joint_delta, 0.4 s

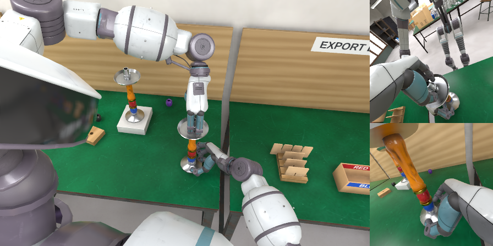R joints 39 38 -38 102 79 -42 16, 604 -26 21, -28 72 -64, 93 36 1, 37, tips 23 18 142, 23 98 144, 9 54 93. L joints 122 25 -110 93 135 -76 -97, 603 -22 249, 1 2 -100, 89 46 2, 33, tips 22 -31 154, 33 -85 155, 9 -85 154. Torso joints 483. Base. Camera 56 -215 865, 64 26 -73, 39 -92 1

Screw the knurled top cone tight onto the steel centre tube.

R501498496494498497500496t497503499i499496500m500500500 L568591419634463829889499t500500500i500500500m500500500 B500500500
